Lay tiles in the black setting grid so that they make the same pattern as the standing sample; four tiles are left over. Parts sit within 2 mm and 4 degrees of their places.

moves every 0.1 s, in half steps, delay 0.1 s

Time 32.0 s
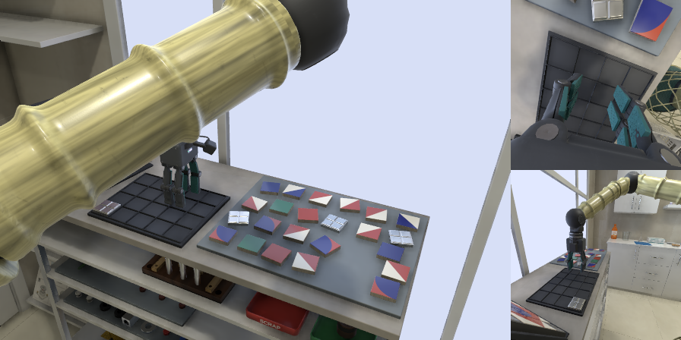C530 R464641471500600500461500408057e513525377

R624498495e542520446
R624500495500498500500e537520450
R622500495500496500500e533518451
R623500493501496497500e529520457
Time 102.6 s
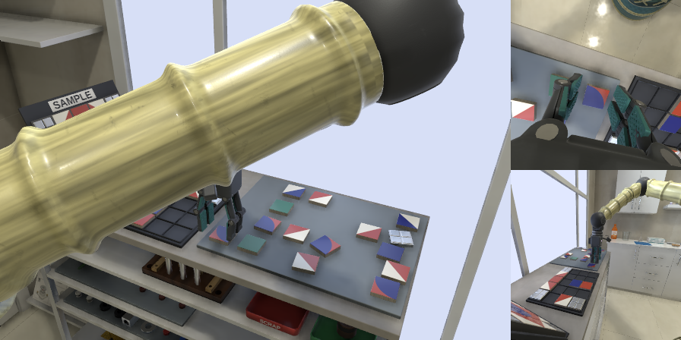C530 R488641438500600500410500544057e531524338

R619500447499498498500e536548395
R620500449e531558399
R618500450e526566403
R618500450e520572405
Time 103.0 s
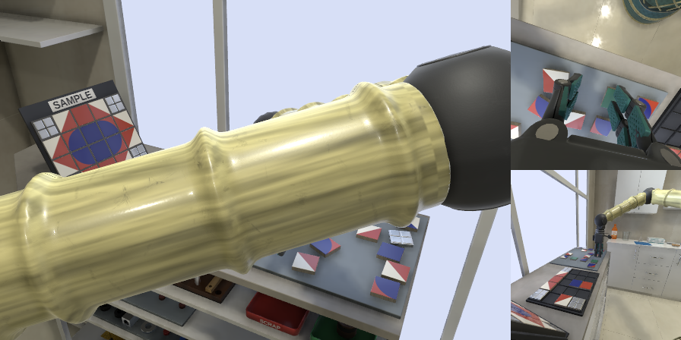C530 R515641426499600501410499543057e539538314

R615500449e515586409
R607498454499498496500e511598419
R596498460e505612432
R589500463e500616447
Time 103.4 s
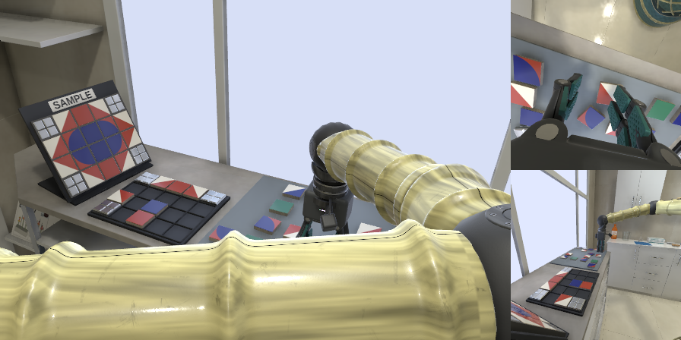C530 R539641415500600501410499543057e541561296

R588502461e494590455
R582502463e494546466
R564500470
R542500480
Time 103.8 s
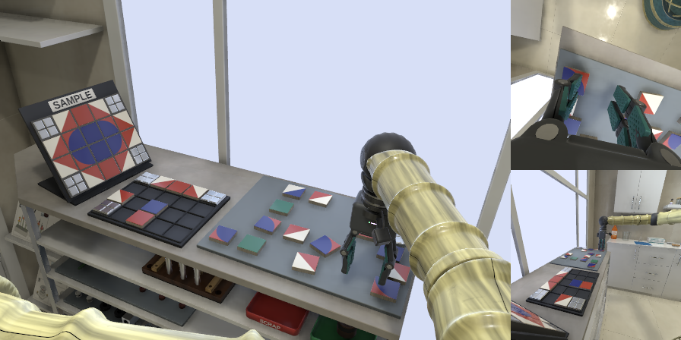C530 R558642407499600500410499543057e540576288

R522502490
R505502496
hold
hold
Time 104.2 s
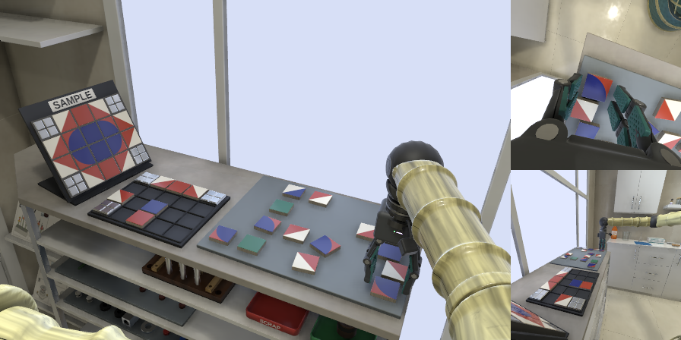C530 R564644405500600500410500543057e540577287

hold
hold
hold
hold
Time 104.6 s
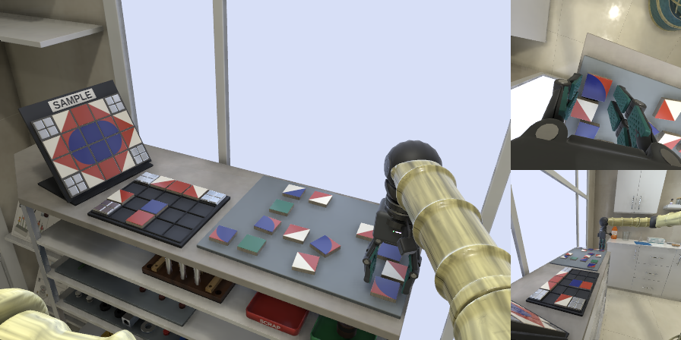C530 R563643405501600500410501543057e540577287

R492500501
R489500500
hold
hold
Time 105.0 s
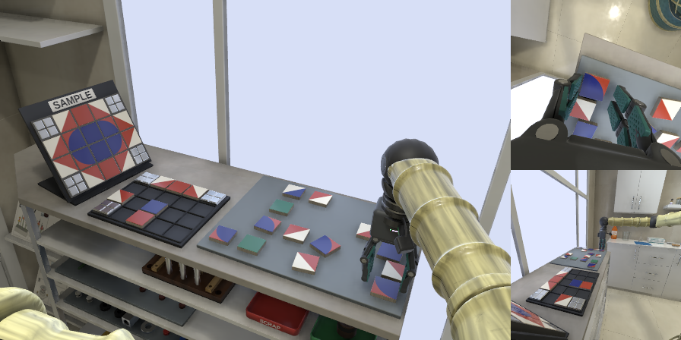C530 R562643405501600500410501543057e540577287

hold
R502518499
R506532498498500501500
R506534498
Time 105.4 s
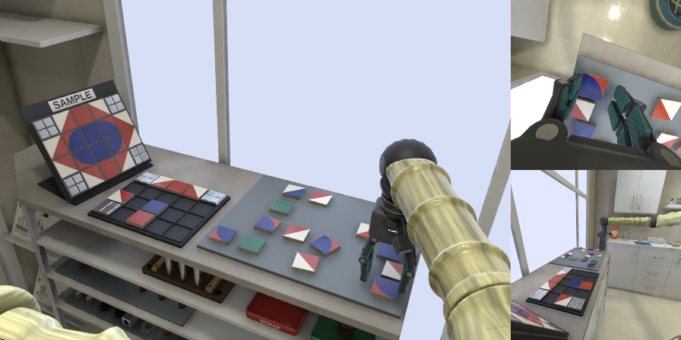C530 R562645405501600499410501543057e540576287

R502526499
R499516498
hold
hold
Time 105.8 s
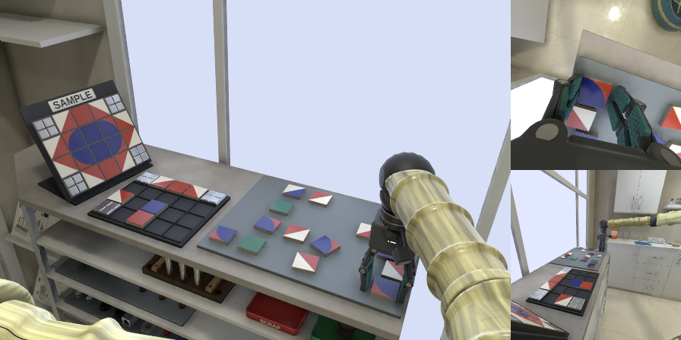C530 R563650405501600499410501543057e540575288

R498500501500500500486
R498502501
hold
hold
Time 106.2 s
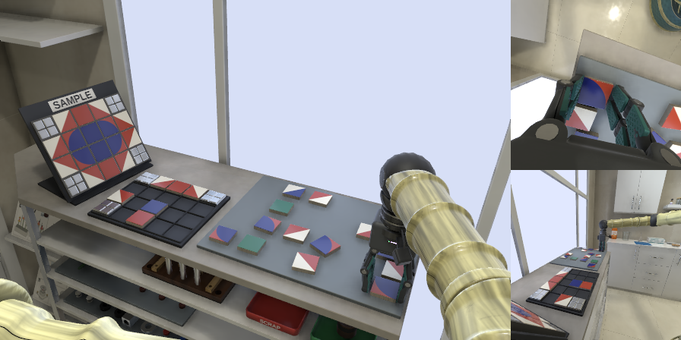C530 R563650405501600499410501543048e540574288

hold
R497502499500500500493
R497502499500500500504
hold
hold
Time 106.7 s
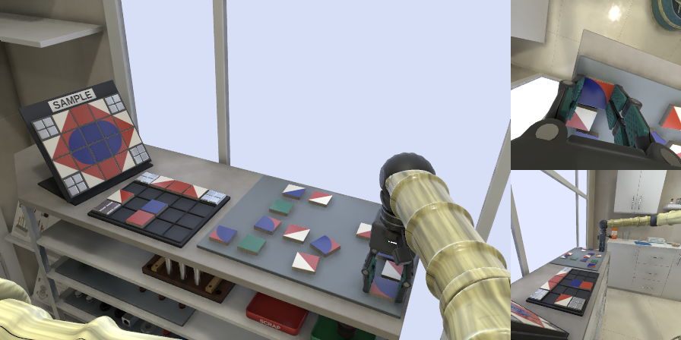C530 R563650405501600499410501543048e540575288

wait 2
R496488500
R490476502500498500500
R464468518500486500500
R430468536500472500500
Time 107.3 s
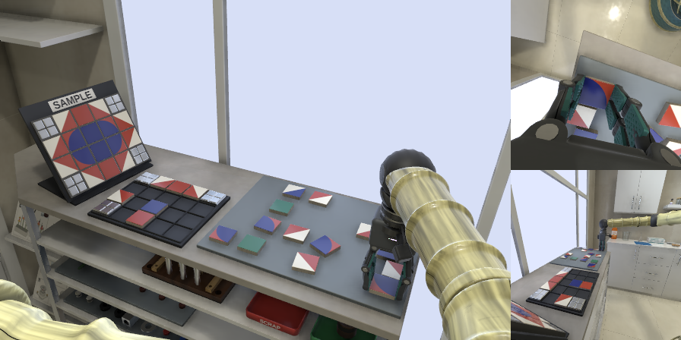C530 R561646405501600499409501541048e540574289

R402478553500462500500
R386488559500458500500
R378492562500456500500
R377494565501454502500
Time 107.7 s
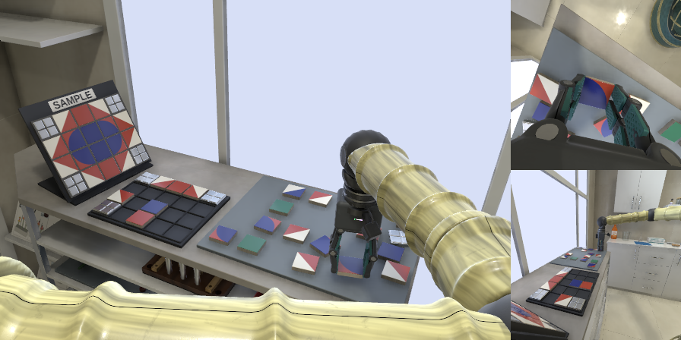C530 R541643417501600499401502513048e541552304

R377496565501454502500
R379496564501454502500
R381496565501456502500e479454593
R385498564501456502500e478468589
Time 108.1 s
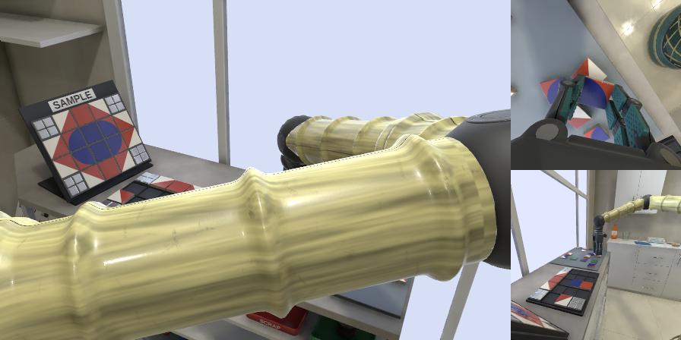C530 R515643431502600498402501479048e536533329

R388502565501454502500e473472589
R391504564501454504500e469480590
R395504562501456504500e465486590
R401504562503456503500e459486592
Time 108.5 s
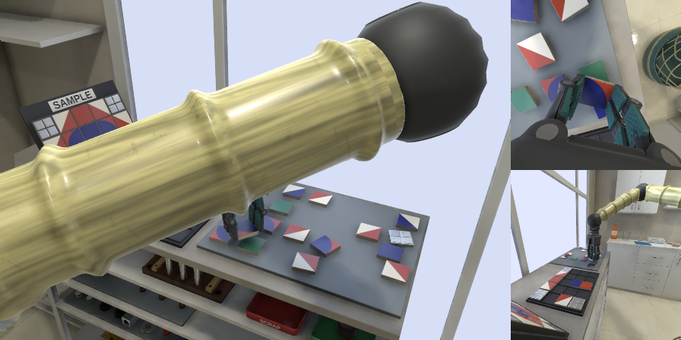C530 R488642445502600498415501447048e527526352

R403506561501456504500e454488594
R397502562501456504500e449490592
R396498558503460501500e448494585
R405496550502466499500e452496573
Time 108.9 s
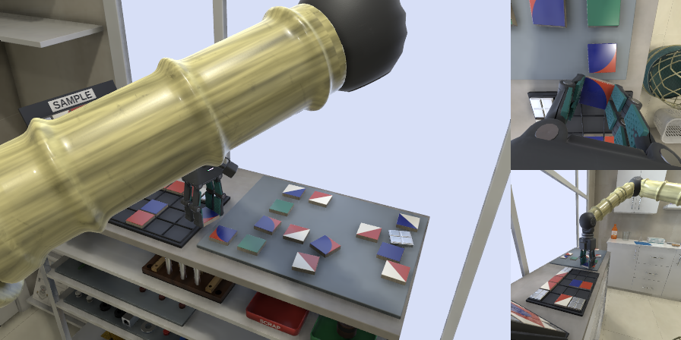C530 R466643458501600499437499422048e516523372

R424498541502472499500e460502560
R447506530501478502500
R471510519501486502500
R483508513501492502500
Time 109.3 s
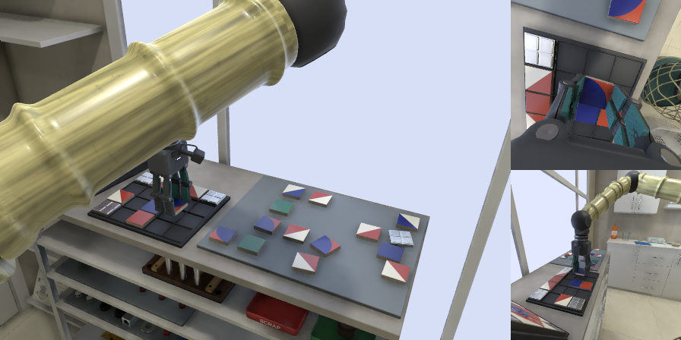C530 R451644466501600499453499412048e509523383

hold
R496500500
hold
hold
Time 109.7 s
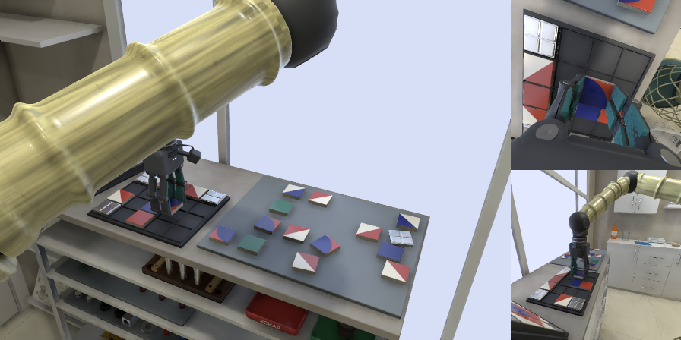C530 R449645468501600499455500411048e508524384

hold
hold
R502498499
R506500498
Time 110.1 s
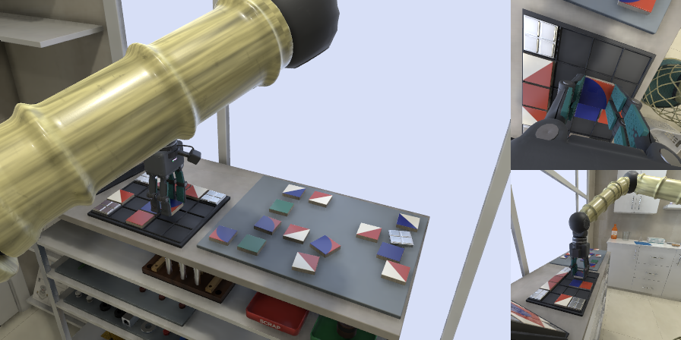C530 R449645468501600499455499411048e508524383

hold
R502500499
hold
hold
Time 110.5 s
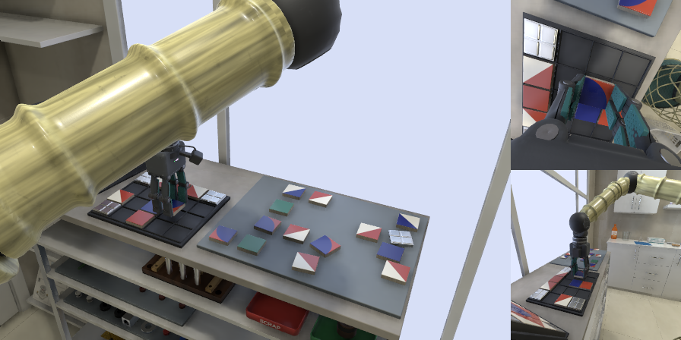C530 R450645467500600499455499411048e509524383

R498508501
R498518501502500499500
R500520500
R500516500
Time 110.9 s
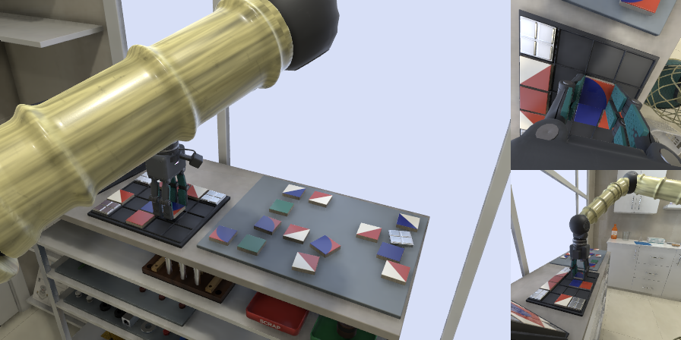C530 R450648467501600500455500411048e508525384

R498510501
R498504501
hold
R500500500
hold
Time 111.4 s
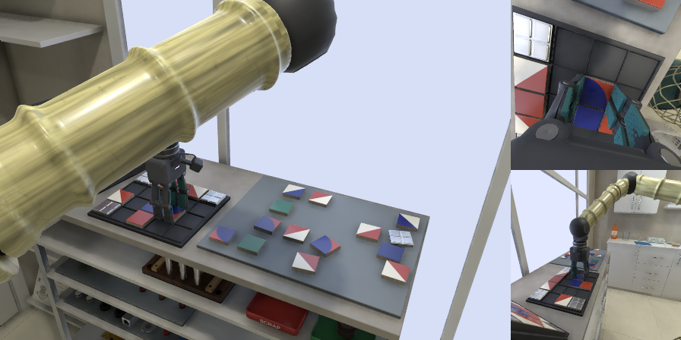C530 R451650468501600500455500411048e508526385

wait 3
R498500501500500500510
hold
hold
R499498498
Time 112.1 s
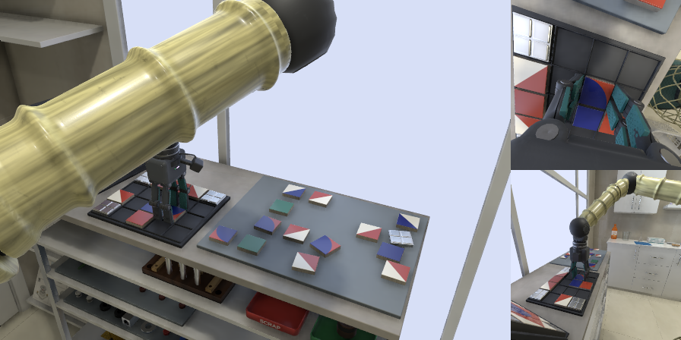C530 R450650468501600500455500411058e508526385

R499492498
R500480500e505496492
R513470495e515494477
R540462487e526490461
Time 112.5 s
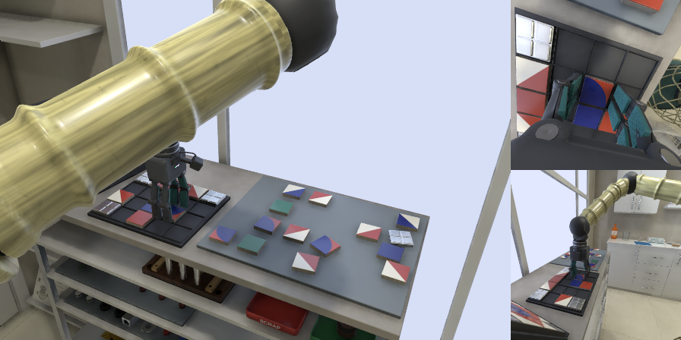C530 R451647468501600500455500411058e509525382

R571468480500498500500e541496442
R598480472e550506428
R612494469e553514423
R616498468e549520424
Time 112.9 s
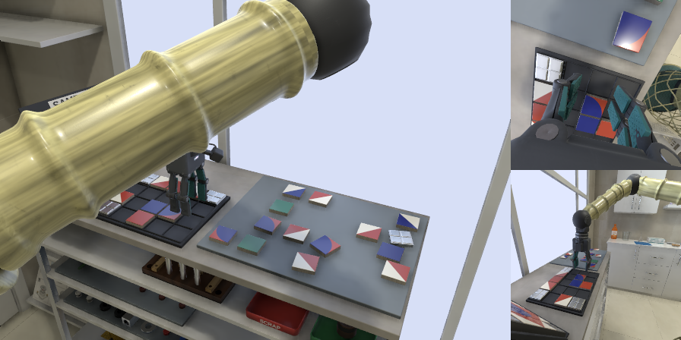C530 R468642463500600500456500410058e520526367

R616498468499498498500e545522426
R616500468e540524430
R614500468e535522434
R610500470e531524435
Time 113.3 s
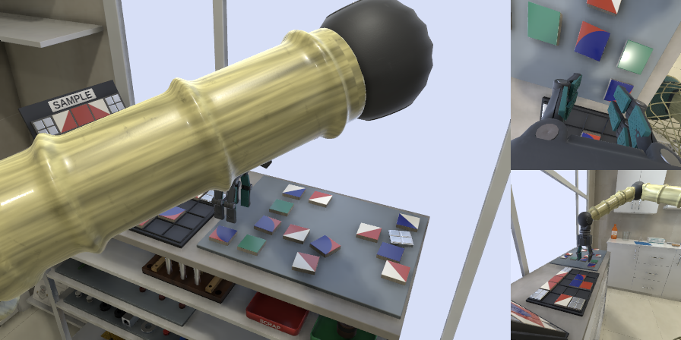C530 R494642456501600500457500410058e529531351

R603500473499498498500e525520442
R591500475e519520454
R573502479e515518465
R558504485
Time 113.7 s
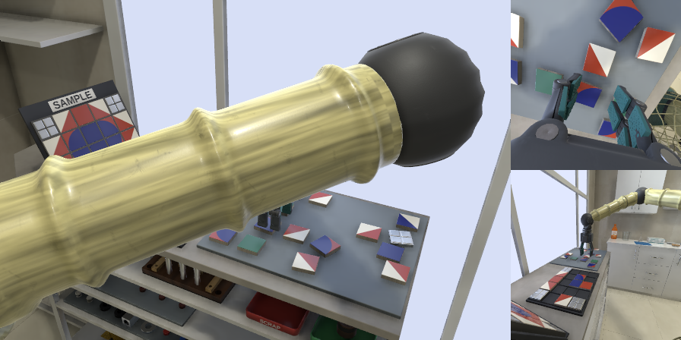C530 R516642450501600500458500409058e534536340

R539506490
R521508494
R508506497
R502502499
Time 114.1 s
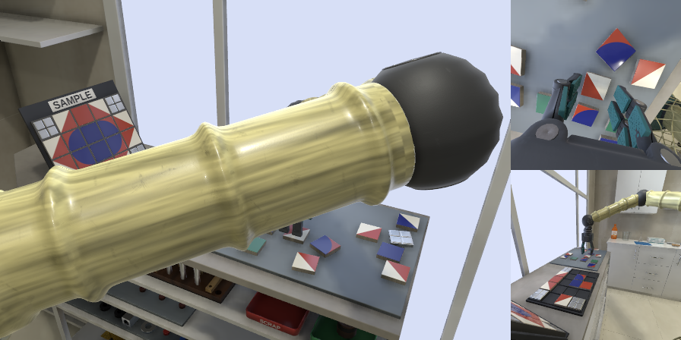C530 R524644447501600499458500409058e535537338

R498500501500500500500
hold
R498498501
hold
R497500499
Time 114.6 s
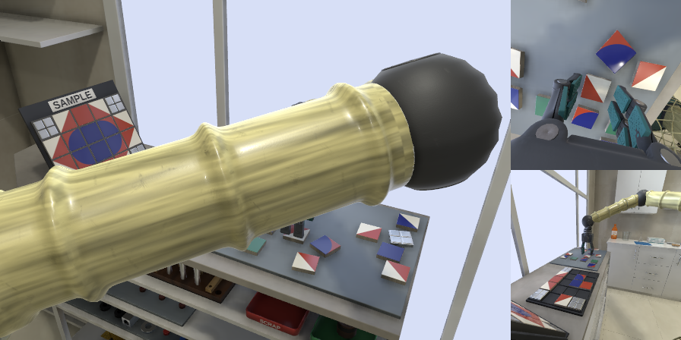C530 R524644447501600499458500409058e535537338

R498512501
R498524501
R498526501
R498520501
